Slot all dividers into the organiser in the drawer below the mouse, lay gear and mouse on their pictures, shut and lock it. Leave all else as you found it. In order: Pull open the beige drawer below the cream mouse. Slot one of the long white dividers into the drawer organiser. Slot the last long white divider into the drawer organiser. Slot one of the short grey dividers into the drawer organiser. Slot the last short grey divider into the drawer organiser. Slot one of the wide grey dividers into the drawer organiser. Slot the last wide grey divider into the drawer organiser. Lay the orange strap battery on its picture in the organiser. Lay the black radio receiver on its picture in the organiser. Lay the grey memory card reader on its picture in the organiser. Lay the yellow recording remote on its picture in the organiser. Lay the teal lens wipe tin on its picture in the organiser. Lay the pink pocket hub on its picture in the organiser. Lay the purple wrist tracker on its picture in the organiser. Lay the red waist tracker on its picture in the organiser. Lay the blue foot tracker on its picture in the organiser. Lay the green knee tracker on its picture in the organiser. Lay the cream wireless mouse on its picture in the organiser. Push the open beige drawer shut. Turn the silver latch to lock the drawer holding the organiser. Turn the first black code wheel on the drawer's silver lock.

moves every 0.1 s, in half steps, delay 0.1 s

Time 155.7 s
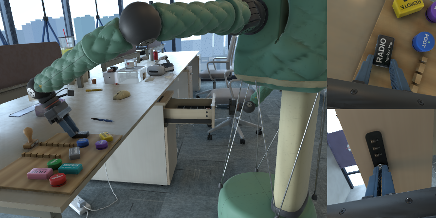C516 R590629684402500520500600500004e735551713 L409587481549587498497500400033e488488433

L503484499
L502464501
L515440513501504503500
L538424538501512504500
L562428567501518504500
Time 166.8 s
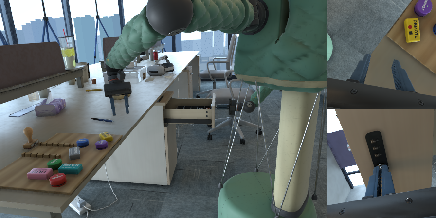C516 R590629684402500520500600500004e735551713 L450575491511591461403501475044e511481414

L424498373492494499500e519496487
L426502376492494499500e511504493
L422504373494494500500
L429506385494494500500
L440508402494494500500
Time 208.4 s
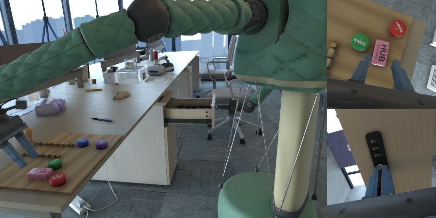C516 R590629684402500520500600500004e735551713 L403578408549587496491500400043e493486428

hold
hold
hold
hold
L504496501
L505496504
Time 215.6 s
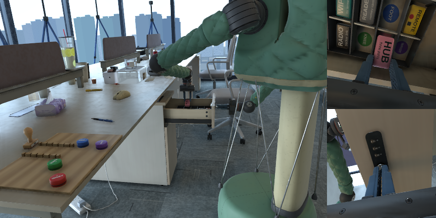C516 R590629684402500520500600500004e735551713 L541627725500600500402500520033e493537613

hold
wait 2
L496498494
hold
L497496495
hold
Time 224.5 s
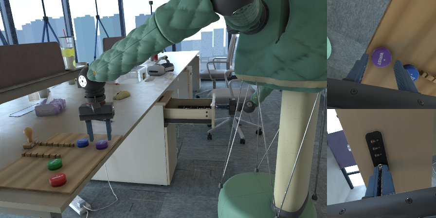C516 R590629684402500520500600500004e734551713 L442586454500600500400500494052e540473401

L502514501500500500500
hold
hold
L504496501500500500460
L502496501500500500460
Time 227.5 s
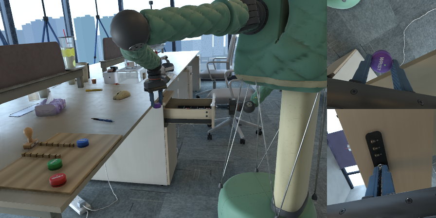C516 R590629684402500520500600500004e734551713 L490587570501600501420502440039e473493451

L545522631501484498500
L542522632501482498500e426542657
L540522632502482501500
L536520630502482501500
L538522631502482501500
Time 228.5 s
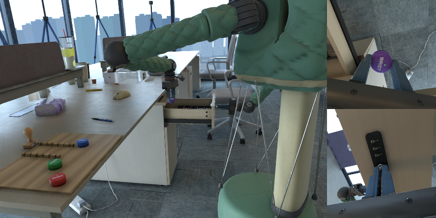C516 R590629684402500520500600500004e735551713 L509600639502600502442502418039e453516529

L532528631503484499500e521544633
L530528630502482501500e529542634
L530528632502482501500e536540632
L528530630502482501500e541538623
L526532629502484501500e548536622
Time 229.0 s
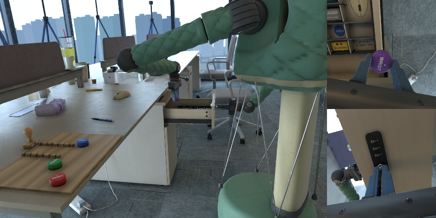C516 R590629684402500520500600500004e735551713 L517608670502600502454503411039e458524556

L526534629502484501500e555536620
L524534630502482501500e562536616
L523538628504482501500e567534613
L521542627504482501500e574534611
L519548620502484501500e581536605
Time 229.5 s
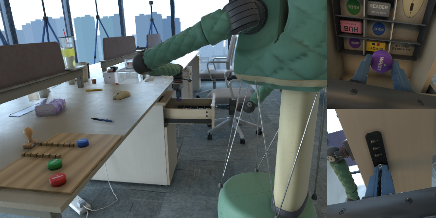C516 R590629684402500520500600500004e735551713 L524619708501600503470503405039e476534592

L516554602502484501500e581536592
L510562577502486501500e573536571
L502556543e552530541
L497540514
L496522499502500501500
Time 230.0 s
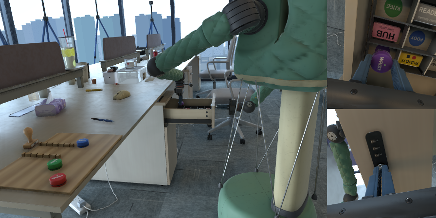C516 R590629684402500520500600500004e735551713 L527632725501600503479504402039e490541607

L496508494
hold
hold
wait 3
L497496495
hold
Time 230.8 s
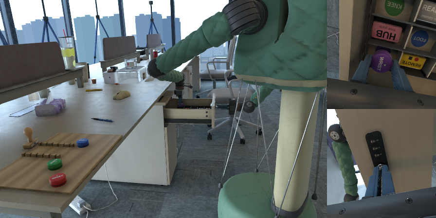C516 R590629684402500520500600500004e735551713 L527634725501600504479504402039e491542607

hold
hold
L501512498502498501500
L501528498503498499500
L501540496
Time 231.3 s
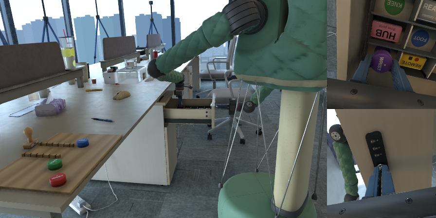C516 R590629684402500520500600500004e735551713 L526637725501600504480505402039e491544606

L501538498
L501534498
L501522498
L503510499502500501500
hold
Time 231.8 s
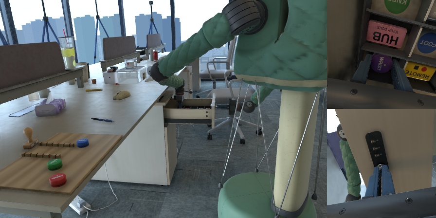C516 R590629684402500520500600500004e735551713 L526645724501600505480505402039e494548606

hold
L501500498500500500510
L501500498500500500508
hold
hold
L501492498e505496510
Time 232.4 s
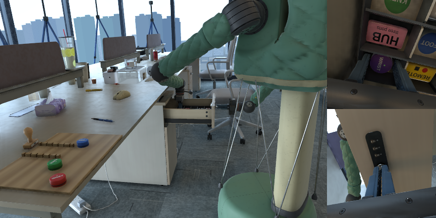C516 R590629684402500520500600500004e735551713 L527645725501600505480505402047e495548606

L501474498e497488508
L501448496e489478503
L497408489e469462492
L493382470e451450477
L484388421e426454437
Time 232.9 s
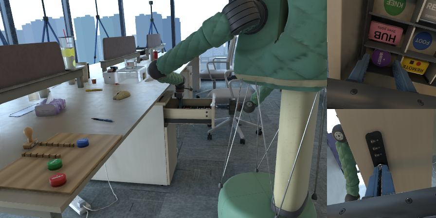C516 R590629684402500520500600500004e735551713 L526633723501600505480505402047e487540603

L476412372e414464399
L468440344498500499500e415474377
L468450337e424476369
L469458336e434478364
L466462337e443476361
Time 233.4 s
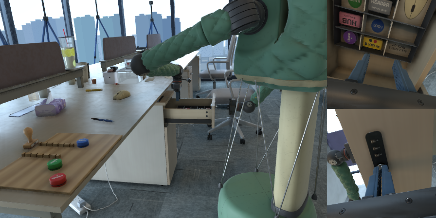C516 R590629684402500520500600500004e735551713 L520614690501600506480506402047e465532571

L465466334496500499500e451474357
L465468334e459472351
L465470334e467468346
L464470332e477462341
L463472334e487458337
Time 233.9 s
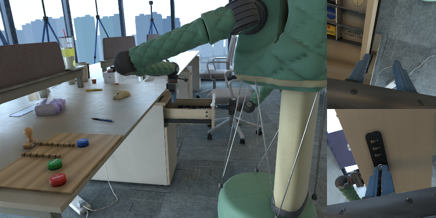C516 R590629684402500520500600500004e735551713 L511605648501600505480505402047e455523531

L461472333
L459474332
L459476334496500501500e522450328
L461478339e533444334
L459476339e548442331
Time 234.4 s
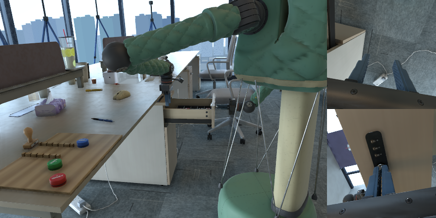C516 R590629684402500520500600500004e735551713 L500599606501600503480504402047e458510486

L459478339e563440331
L459478341
L461478346498500499500
L458478342
L457480344
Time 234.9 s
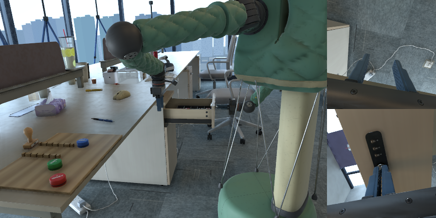C516 R590629684402500520500600500004e735551713 L490593566501600503480503402047e480494443

L454480341
L452478341497500501500
L453478339e626440401
L452480341
L452480342
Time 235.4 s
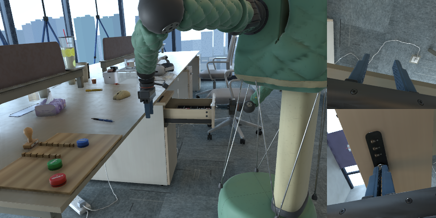C516 R590629684402500520500600500004e734551713 L478588525501600502480502402047e513477413

L450482340e609450446
L448480341497500501500e599460457
L447482339e592466463
L446482341e576472475
L444482340498500499500e561476482
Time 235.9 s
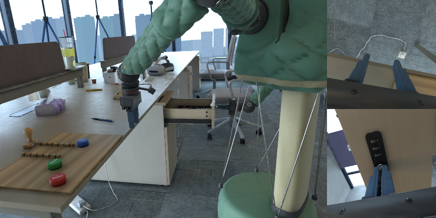C516 R590629684402500520500600500004e734551713 L465585488501600501480502402047e535467403

L441482343e549482485
L440484345497500501500e535490491
L438486344e523496493
L437486348497500501500e509504497
L434486349e498510499
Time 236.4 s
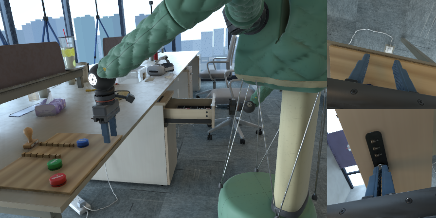C516 R590629684402500520500600500004e734551713 L448581443501600501480501402047e548463399

L431488353e487516502
L429490358497500501500e475522504
L434490375e461524508
L445494401e461522510
L456494430e465520509
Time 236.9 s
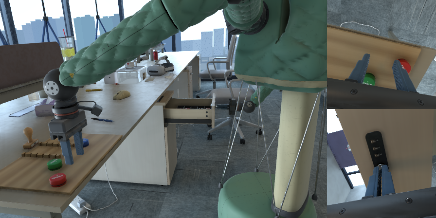C516 R590629684402500520500600500004e734551713 L431579407501600500480501402047e542469401

L472496459497500501500
L485496480
hold
hold
hold
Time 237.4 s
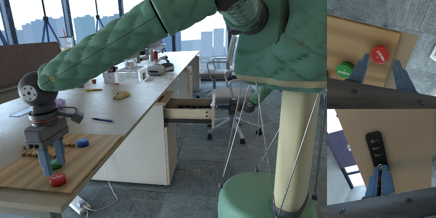C516 R590629684402500520500600500004e734551713 L425579399501600499480500402047e539470401

hold
hold
L503498503
hold
L503496503
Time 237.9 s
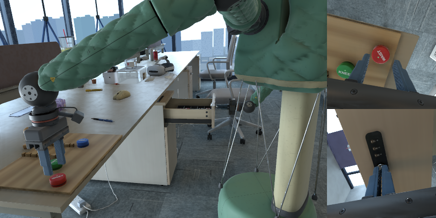C516 R590629684402500520500600500004e734551713 L425579399500600499480499402047e539470401

hold
hold
L502516501500500500505
L502536501
L500542500502500501500
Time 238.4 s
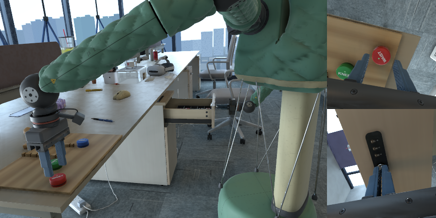C516 R590629684402500520500600500004e734551713 L425583400501600499480499402052e537471402

L500534500
L504520499
hold
hold
hold
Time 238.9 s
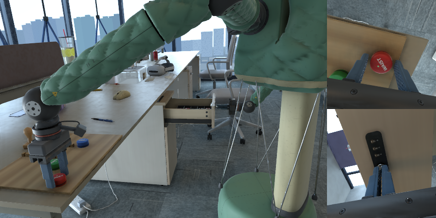C516 R590629684402500520500600500004e734551713 L425588400500600500480500402052e536472402

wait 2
L502496501500500500460
L502496501500500500460
L502496501500500500460
L502496501500500500460
L502496501500500500490
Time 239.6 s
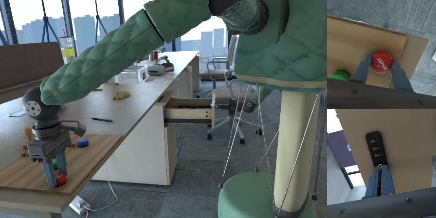C516 R590629684402500520500600500004e734551713 L425588400501600500480500402039e535472403

L502496501499500502490
L502486501499500502490
L503466499
L503432509
L506392527e533476490
L511378563e539470490
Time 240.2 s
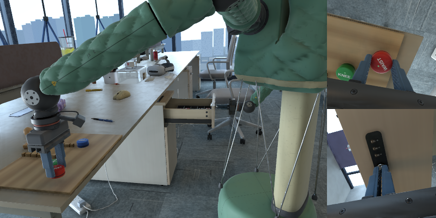C516 R590629684402500520500600500004e735551713 L425579401500600500480500402039e538470402

L518390605e530474493
L524418643501500498500e518478497
L529448658e504484501
L536470668e492490504
L541484674e481498506
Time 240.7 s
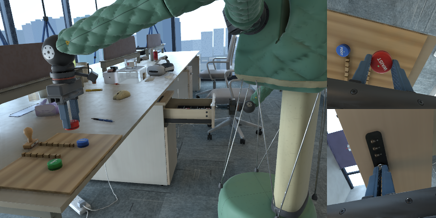C516 R590629684402500520500600500004e734551713 L430558431500600499480499402039e545463400

L545494673e472500509
L547504668e463508511
L552510667e453514514
L555516668e444518517
L559520665e430522525
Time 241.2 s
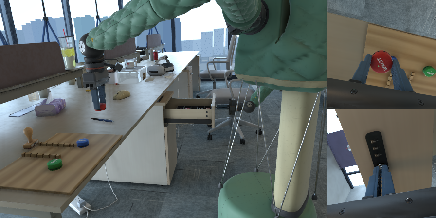C516 R590629684402500520500600500004e734551713 L443559479500600499480499402039e535465403

L558522661e422526531
L563524665e411534538
L564526661e405540544
L566528657e398542552
L568532656e390550564
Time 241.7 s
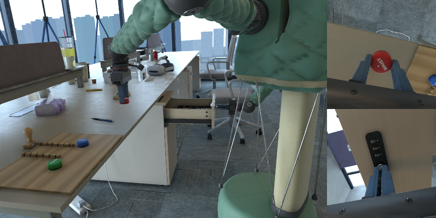C516 R590629684402500520500600500004e734551713 L458566520500600499480500402039e513473414

L572534657e383560579
L572534651
L577536654
L576536650
L581538649e388582638
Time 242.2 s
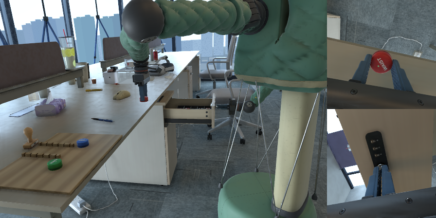C516 R590629684402500520500600500004e735551713 L477576560501600499480500402039e483491438

L578538640e402578640
L578536638e412576650
L582540639e422582664
L583540635e436582666
L584542634e451582671
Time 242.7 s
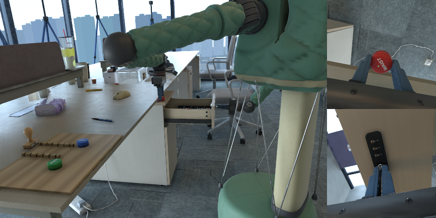C516 R590629684402500520500600500004e735551713 L497587596501600499480499402039e462511477

L586542634e465582674
L588544635e480582679
L593546637e493580679
L597546634e508576678
L597548634e524574675
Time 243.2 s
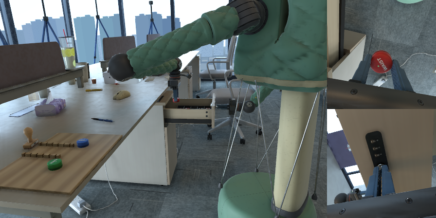C516 R590629684402500520500600500004e735551713 L520599631501600499480499402039e458531523

L599550632e536570670
L598550628e547566661
L600550624e558562654
L602550623e569558647
L605552622e579552642
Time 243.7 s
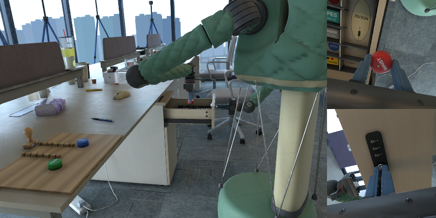C516 R590629684402500520500600500004e735551713 L543611661500600499480499402039e467545557

L608556618e589550637
L602558612e591546623
L597558602e592542609
L577554579e580534582
L552548551e560526554
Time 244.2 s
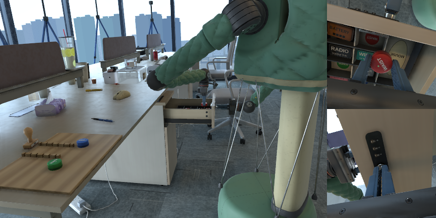C516 R590629684402500520500600500004e735551713 L572627692500600499480499402039e493558595

L526542523
L505530504
L496514499
hold
hold
